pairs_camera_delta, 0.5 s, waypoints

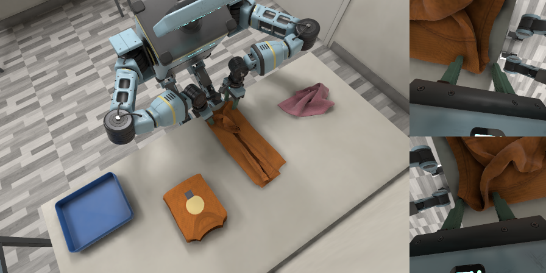R 16 -89 1130, 27 36 89, 52 72 -45, 55. L 124 -164 1157, -7 58 81, -51 -72 47, 56. Base. Camera 999, -7 -43 -90

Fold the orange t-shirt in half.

R: position x=+6 y=+9 z=-2 rotation rx=+0.3 ry=+0.2 rz=-0.2 grip=-8 | L: position x=+6 y=+9 z=-3 rotation rx=-0.1 ry=+0.0 rz=-0.1 grip=-7 | base forward=+0 left=+0 turn_left=+0.0
